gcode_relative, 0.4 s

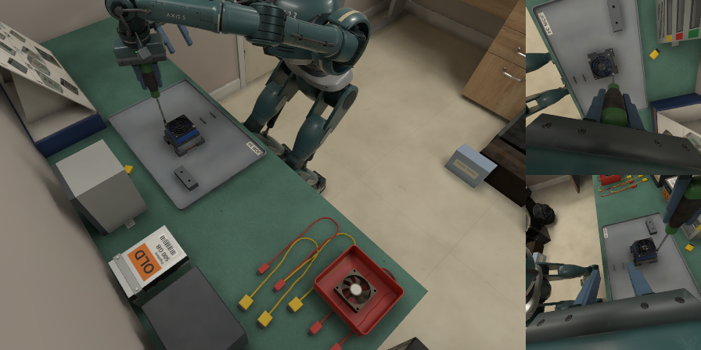R 415 -80 231, 0 71 -71, 100 0 1, 48. L 557 9 227, 1 0 -100, 89 -45 1, 29. Base. Camera 774 722 778, -37 -44 -82, -76 65 -1

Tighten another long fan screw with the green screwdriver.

T2 G91 G1 X1.0 Y-0.4 Z-3.1 A-0.3 B0.4 C33.2 S0.3
